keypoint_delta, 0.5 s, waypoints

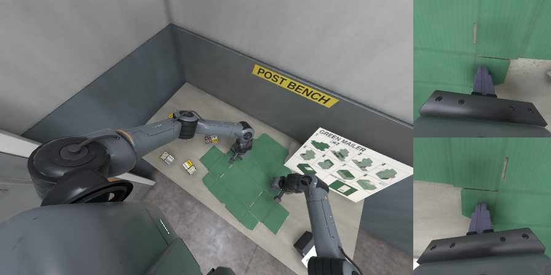R 395 855 59, 0 100 0, -88 0 48, 0. L 189 855 248, 1 100 1, -66 0 76, 0. Base. Camera 870, 0 92 40, 100 0 0

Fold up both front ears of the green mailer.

R482508476504501498496501504 L490505486494500502499500495 B501500500
